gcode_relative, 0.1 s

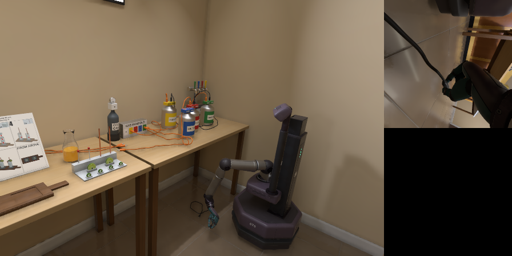R 268 415 128, -12 77 -62, -98 -19 -6, 3, tips 14 34 124, 17 59 126, 7 45 63, -10 41 56, -22 41 52. Base. Camera -485 1684 1390, 59 -74 -30, -77 -64 7

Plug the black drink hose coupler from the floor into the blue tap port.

G91 G1 X-1.9 Y5.0 Z23.0 A2.0 B-0.2 C-1.1 S0.0
M100 (thumb) 0.9 3.0 -1.5
M100 (index) 0.9 -2.3 -2.0
